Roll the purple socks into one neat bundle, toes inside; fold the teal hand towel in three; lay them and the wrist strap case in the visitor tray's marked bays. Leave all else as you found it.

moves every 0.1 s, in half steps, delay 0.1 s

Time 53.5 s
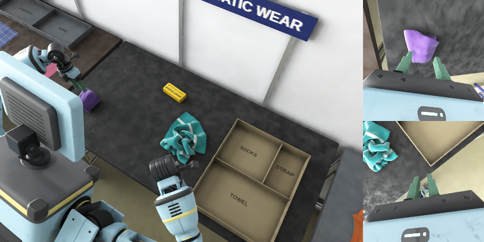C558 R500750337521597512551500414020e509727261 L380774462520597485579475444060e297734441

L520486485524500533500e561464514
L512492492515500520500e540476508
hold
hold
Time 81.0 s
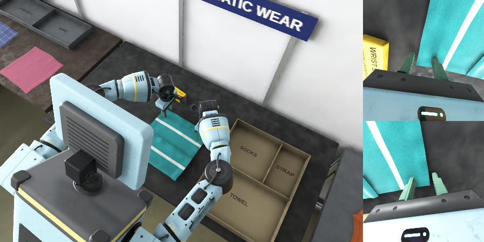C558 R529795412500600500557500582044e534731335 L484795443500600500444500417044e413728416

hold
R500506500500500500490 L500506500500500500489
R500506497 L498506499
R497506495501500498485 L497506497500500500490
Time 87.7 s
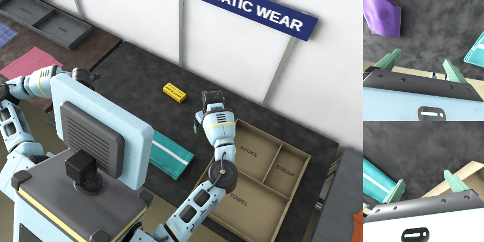C558 R531776412498600504589500545101e536723332 L404768428501600500583499445110e328719413

B509499517
B518498534
B525497550
B531496561
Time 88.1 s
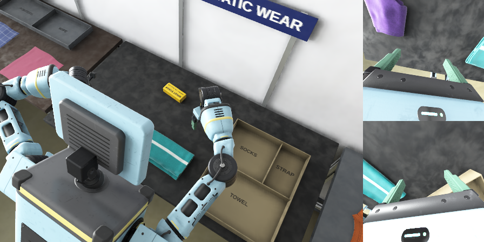C558 R527776420498600504587500549101e537723341 L399768429501600500586500449110e325719411

L500500500 B534496566
B535496567
B533497564
B528497556
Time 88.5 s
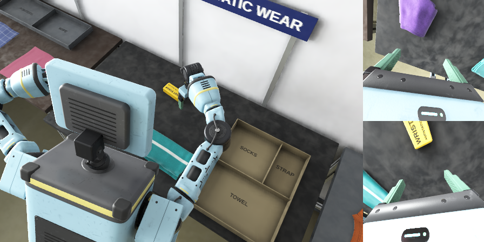C558 R509776451497600503576500565101e534723375 L383768436501600500594499466110e312719403

B522498543
B513499527
B505499510
hold
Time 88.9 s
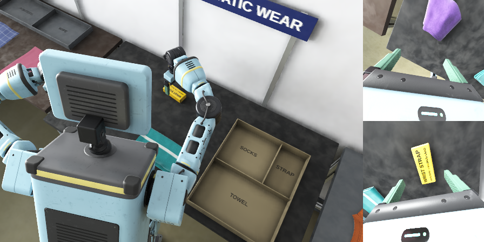C558 R494776470497600502567501574101e527723399 L370768438501600500598499479110e304719396

hold
hold
hold
hold
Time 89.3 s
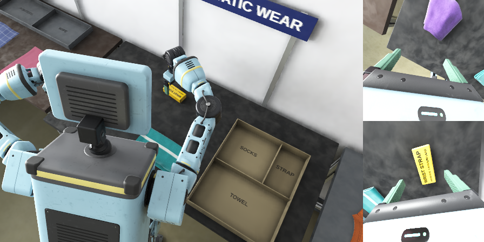C558 R493776470497600503567500575101e528723398 L370768438501600500598499479110e305719396

hold
R505516497
R511530496500502500500
R514538496500504500500
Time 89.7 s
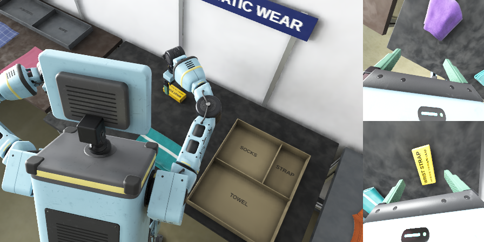C558 R493777470497600503566500575101e528724398 L370768438501600500598499479110e305719396

R511534496
R505522497
hold
hold
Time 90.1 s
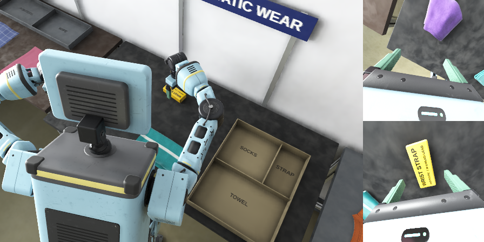C558 R496784469497600503568500574101e531728398 L370768438501600500598499479110e305719396

R488508514500498500500
R478518529500496500500
R481530523498496499500
R494536508
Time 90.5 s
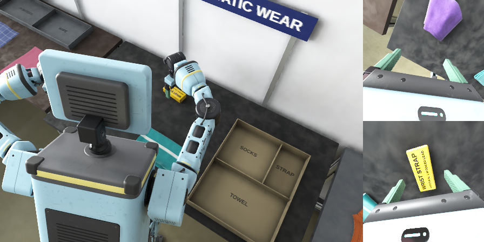C558 R493786472497600503567500575101e526729400 L370768438501600500598500479110e305719396

R500532500
R501524498
R499512502
hold
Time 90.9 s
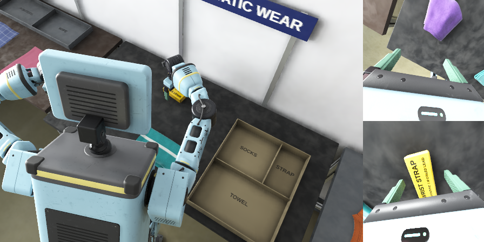C558 R492792473497600502566500575101e524733401 L370768438501600500598500479110e305719396

R500500500
R501500498500500500460
R500500500500500500460
R500500500500500500460
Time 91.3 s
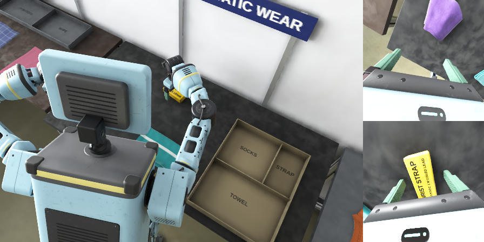C558 R492793473497600502566500575098e524733401 L370768438501600500598499479110e305719396

R500500500500500500460
R500500500500500500473
hold
hold
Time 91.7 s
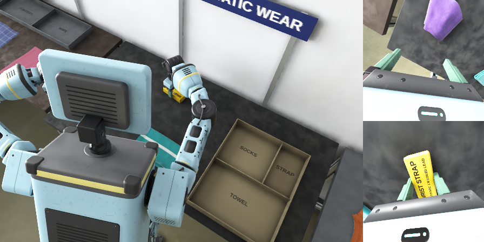C558 R492793473497600502566500575049e524733401 L370768438501600500598499479110e305719396

hold
R500482500
R500458500e501474498
R504428498e505458494
R509414495500502500500e506452492
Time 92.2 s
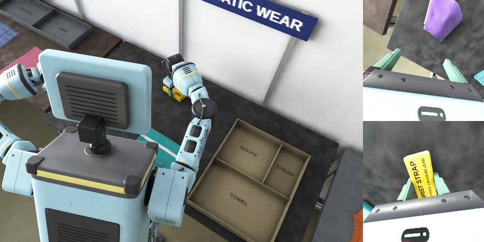C558 R492790473497600502566500575049e524731401 L370768438501600500598499479110e305719397

R520426488500516500500
R530454483500532500500
R538474480500544500500
R542484475500548500500
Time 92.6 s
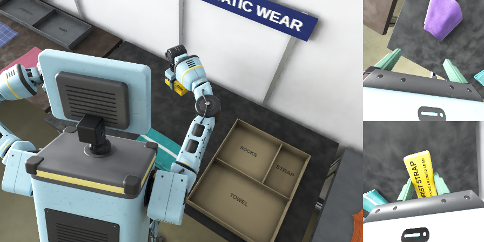C558 R496774471498600503575500567049e528722398 L370768438501600500598499479110e305719396

R544490472500550500500
R546494473500550500500
R549496473500550500500e540488471 Le502500501
R549496473500550500500
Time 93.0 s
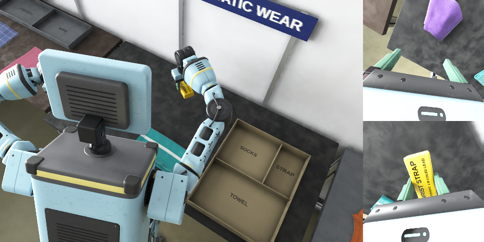C558 R506772466499600504594500535049e538721393 L370768438501600500598499479110e305719396

R547494472500550500500
R544496472500548500500
R536498478500538500500
R526498485500528500500
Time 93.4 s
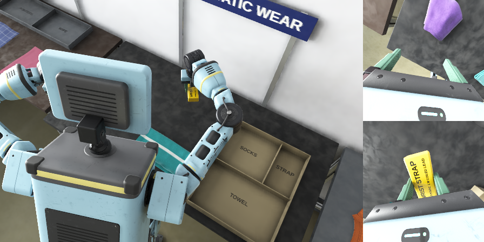C558 R516771460500600504600500498049e547719386 L370768438501600500598499479110e305719396

R512498492498514499500
R504498498
R499498502500500500500
hold
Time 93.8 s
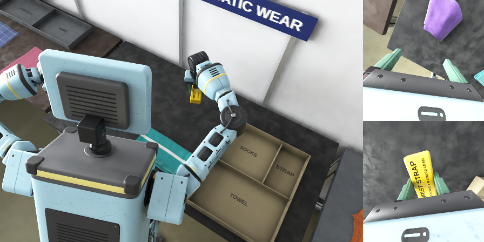C558 R520771458501600504599499486049e549719384 L370768438501600500598499479110e305719396

R500500500
B499498497
B497493492
B495488487
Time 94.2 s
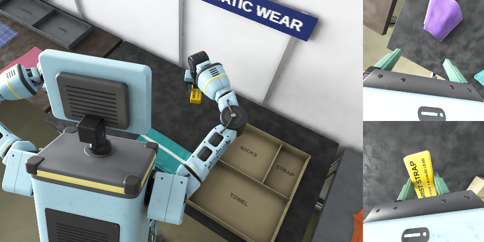C558 R520771458501600504599500485049e549719384 L370768438501600500598499479110e305719397

B493483482
B491478477
B489474472
B487471469
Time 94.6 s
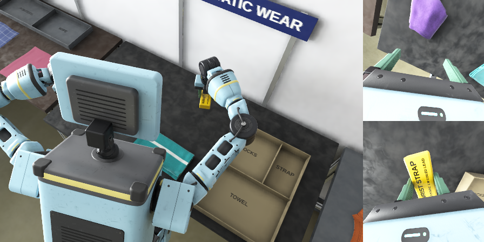C558 R531771450501600504598500481049e559719373 L380768437501600500597499475110e315719399

B486469466
B485467463
B484465461
B484463460
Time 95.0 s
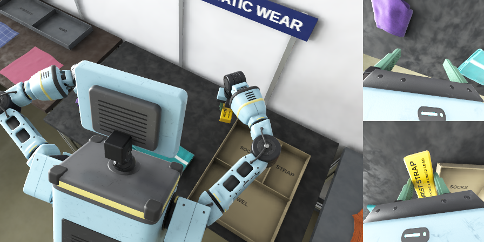C558 R555771431501600504596500472049e576719351 L403768433501600500594499466110e336719401

B484463460
B484464461
B484465462
B485467463
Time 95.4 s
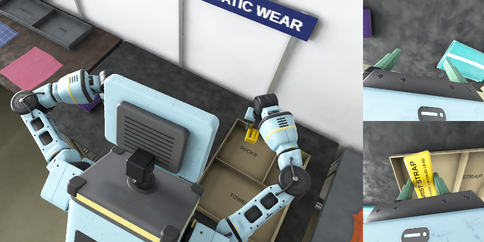C558 R585771401502600504591500459049e593719322 L435768423500600500589500453110e361719401

B486469466
B488472470
B490476474
B491480478
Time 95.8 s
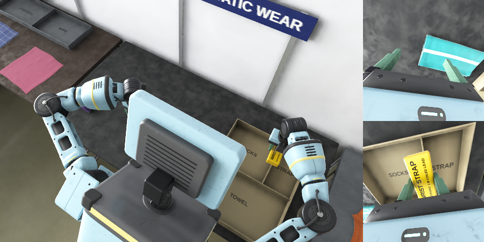C558 R603771378502600503587500451049e604719296 L455768414500600500584500445110e382719399

B493484482
B495489488
B498494493
hold
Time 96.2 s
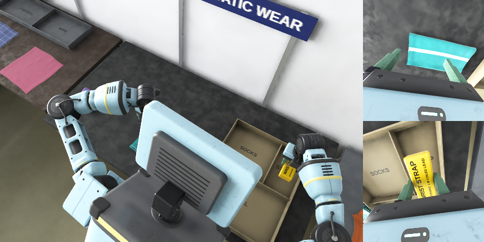C558 R613771362502600503584500445049e609719282 L469768407500600500580500440110e393719396

hold
hold
hold
hold
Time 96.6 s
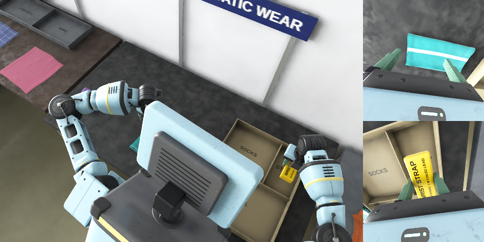C558 R614771361502600503583500445049e610719281 L470768407501600500580499440110e394719397

hold
hold
R500510506 L483502511
R503524513500498500500 L462504523500498500500
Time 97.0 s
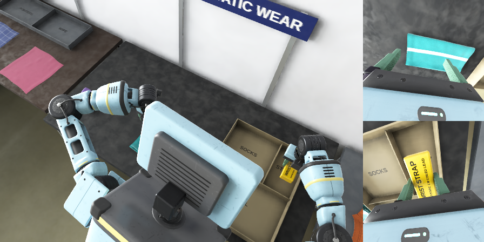C558 R615771361502600503583500445049e610719281 L470768407501600500580499440110e394719397

R503540518500496500500 L438506540500496500500
R505550519500496500500 L421508551500496500500
R504548514 L411508556500496500500
R502542507 L411508556500496500500
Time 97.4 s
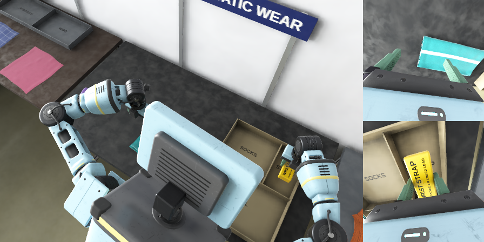C558 R615780364502600503585500447049e609724285 L456769415501600500581499442110e385724392

R500538503 L411508553500496503500
R502538501 L413508555500496503500
R500538500e500512503 L413510555502496501500
R500534500 L411510556502496501500
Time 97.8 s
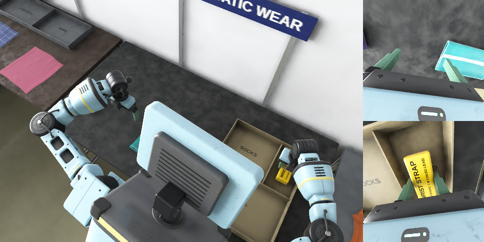C558 R616788365502600503585500447049e609728286 L437771427501600500583499444110e375730385

R498520499 L411508556500496500500
L413508555500496500500
L413508555502494501500
L414508556
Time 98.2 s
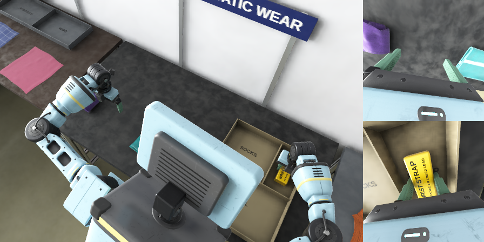C558 R616792365502600503585500447049e609730286 L417773439501600500584499446110e371733380

L414508556502496501500
L415510554500496500500
L414508556500496500500
L418508554502496501500
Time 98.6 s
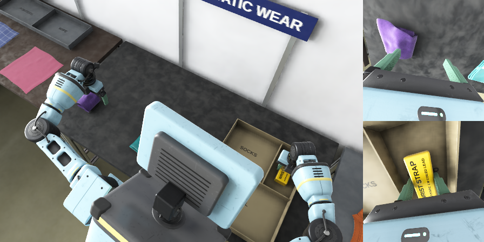C558 R616792365502600503585500447049e609730286 L398775451501600499586499449110e371733380

L434506544
R500502500500500500515 L454504530500498503500
L479502516
R502500501 L495500506
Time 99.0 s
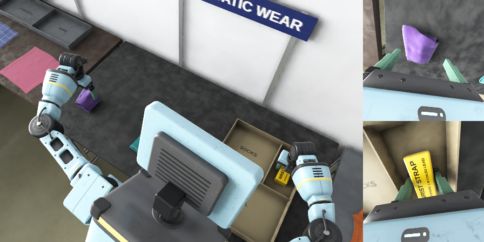C558 R615792365502600503585500447064e609730286 L385776459500600499587500451110e374732383

hold
hold
hold
R500486500 L496518505
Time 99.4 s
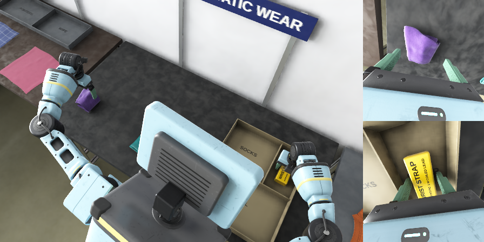C558 R616792365502600503585500447064e609730286 L385776459500600500587500451110e374732384

R500468500 L492536506501500498500
R500448500 L493548505
R500434500 L497552503
R500426500 L500554500
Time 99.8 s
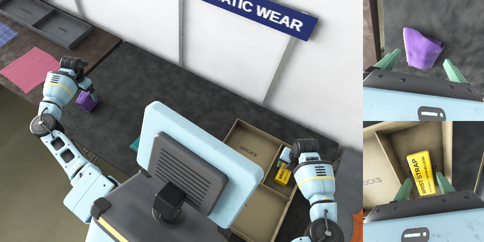C558 R616784365502600503585500447064e609727286 L384784460500600500587500451110e374733384

R500428500 L500554500
R500444500e493468505 L500542500
R500460500 L500526500
R500480500 L500512500
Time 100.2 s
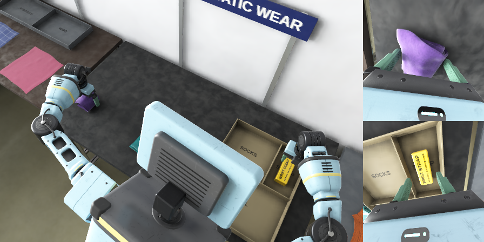C558 R616770365502600503585500447064e608720286 L384794460500600500587500451110e374734384

R500494500 L500504500
hold
L500500500502500501460
L500500500502500501460
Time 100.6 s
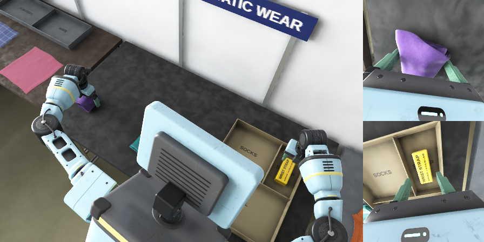C558 R616768365502600503585500447064e607719286 L384795460500600500587500451110e374734384

L500500500500500500460
L500500500500500500490
L500500500500500500490
L500500500500500500490
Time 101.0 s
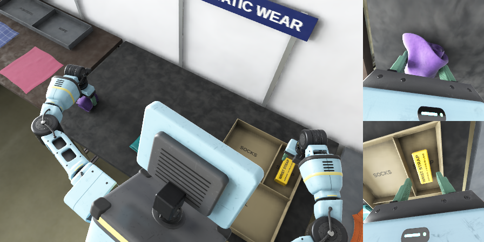C558 R616768365502600503585500447064e607719286 L384795460500600501587500451076e374734383

L500500500500500500490
L500500500500500500490
L500500500500500500490
L500500500500500500490
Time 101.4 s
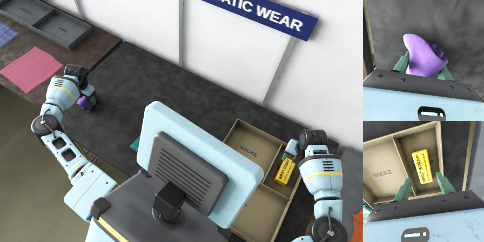C558 R616769365502600503585500447064e607719286 L384795460500600501587500451053e374734383

L500500500500500500490
L500500500500500500490
L500500500500500500490
L500500500500500500490
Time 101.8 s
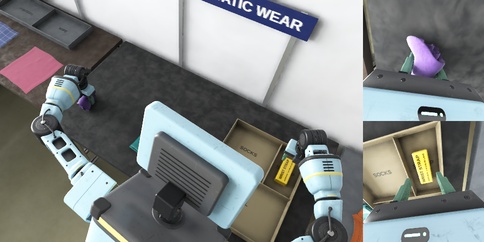C558 R616769365502600503585500447064e607719286 L384795460500600501587500451041e374734383

L500500500500500500490
L500502500500500500490
hold
L500502500500500500495
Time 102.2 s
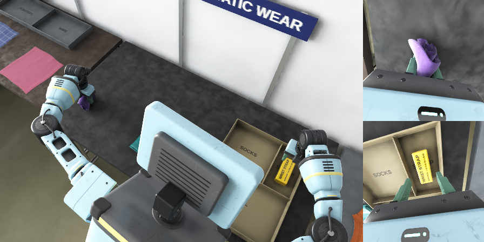C558 R616769365502600503585500447064e607719286 L384795460500600501587500451025e374734383

hold
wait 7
R498500490 L500480500
R495498478 L500452500
R491496464 L501422498
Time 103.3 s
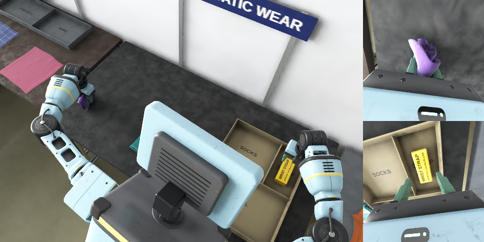C558 R615769364502600503585500447064e608719285 L384792460500600501587500451024e374734383

R489494454499500502500 L509402495498498499500
R489494451 L533406486
R489494451497500500500 L559424476499500502500
R487496450 L581456466
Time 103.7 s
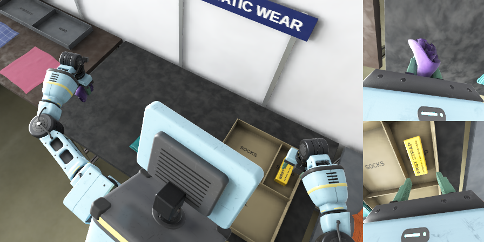C558 R613767354502600502585500447064e611719276 L389773458501600501587500451024e374732383

R487496450497500503500e511496452 L595482462
R487496450497500503500e509494455 L600496459
R490496453e508496457 L604500457498502499500
R492498462 L604502457
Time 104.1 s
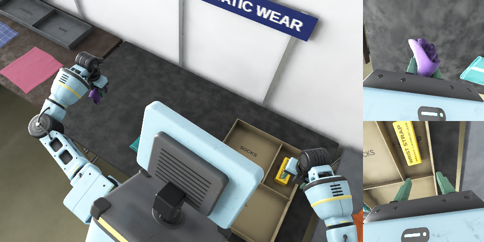C558 R611767343501600501585500447064e614718266 L409769450499600501587501451024e374731383

R494498476 L604500460
R496498489e500500494 L604500460e523486519
L603502458e527482520
L604498457501502498500
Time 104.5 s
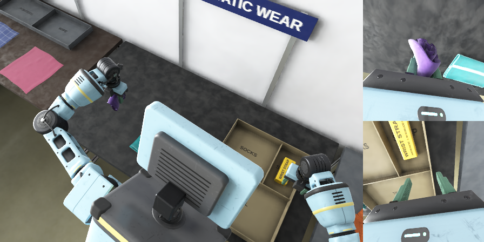C558 R610766339501600501585500447064e615718261 L429769442499600500587501450024e378730387

L604500457
L603500458
L603500458498500499500
L603500458
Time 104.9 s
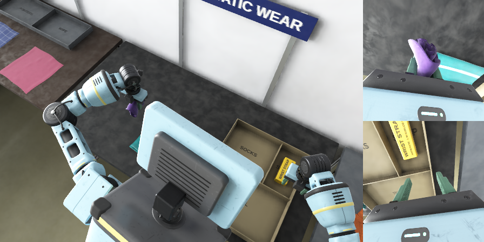C558 R610766339500600501585500447064e615718261 L454769432500600501586501450024e386727393

L603500458e567480532
L603500458500502500500e569476529
L603498455
L603500455
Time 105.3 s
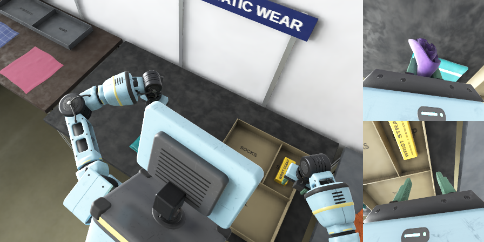C558 R610766339500600501585500447064e615718261 L473769424500600500586500449024e401723401

L604500457
L603500458
L601500457498502499500
L601500457e593484505
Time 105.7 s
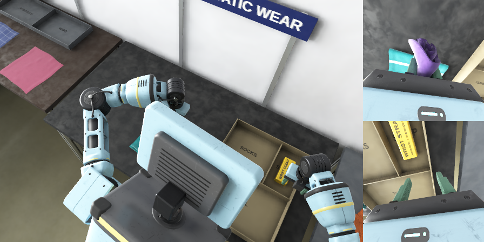C558 R610766339500600501585500447064e615718261 L498769414499600500586501449024e420721406

L603500455
L603498455
L601500457
L601500457
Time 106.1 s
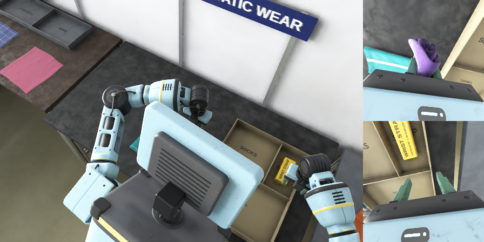C558 R610766339500600501585500447064e615718261 L521769405499600500586500448024e441718406

L601500457
L601500457500502497500
L601500457
L601500457
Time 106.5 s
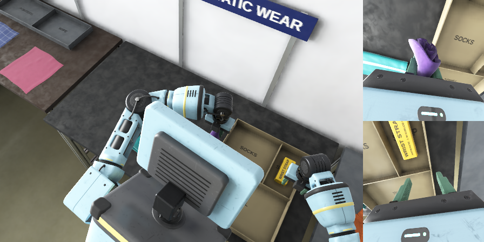C558 R610766339500600501585500447064e615718261 L543769396500600499585500448024e463718401

L598500457500500500500
L579500465
L556500474
L527500489
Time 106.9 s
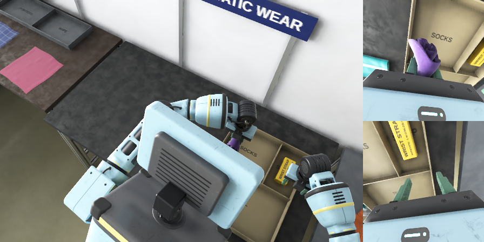C558 R610766339500600501585500447064e615718261 L560769389500600499585500448024e484719390

hold
L500500503
hold
hold
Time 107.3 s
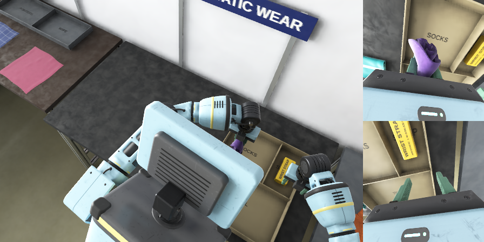C558 R610766339500600501585500447064e615718261 L564769387500600500585500448024e487719387

L517514501500502500500
L536532504502504501500
L550552503502504501500
L554564504500504500500
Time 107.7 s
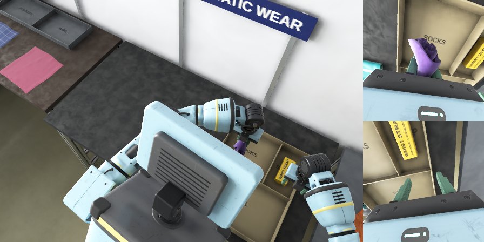C558 R610766339500600501585500447064e615718261 L568772388500600500584500446024e491721384

L541564503501504498500
L522556502
L509550502
L502548501500500500500
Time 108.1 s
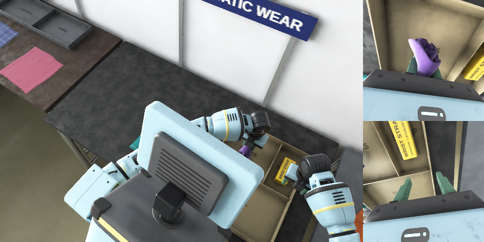C558 R610766339500600501585500447064e615718261 L577786389500600500583500444024e501729374

L499540502
L500528500500500500540
L500516500500500500540
L500506500500500500540
